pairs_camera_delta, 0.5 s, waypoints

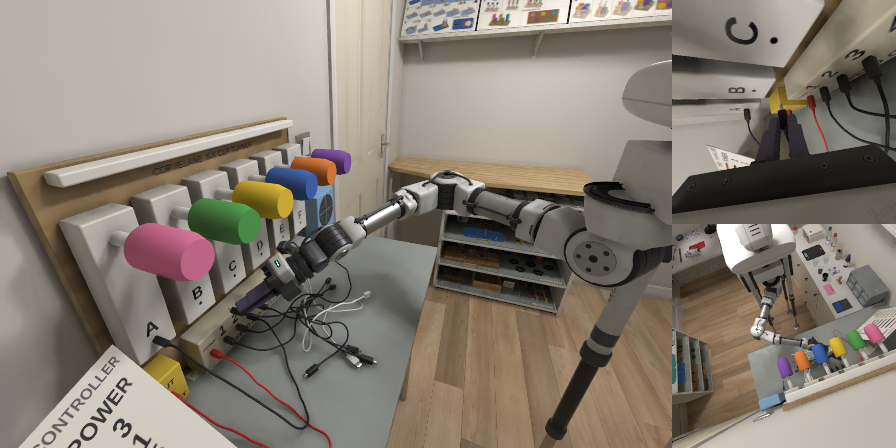R -187 169 617, -81 57 -16, 23 55 81, 12. Base. Camera 1391, -2 -90 -43

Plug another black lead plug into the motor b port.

position x=-11 y=+5 z=+1 rotation rx=-1.8 ry=+0.7 rz=+2.0 grip=-12 | base forward=+0 left=+0 turn_left=+0.0
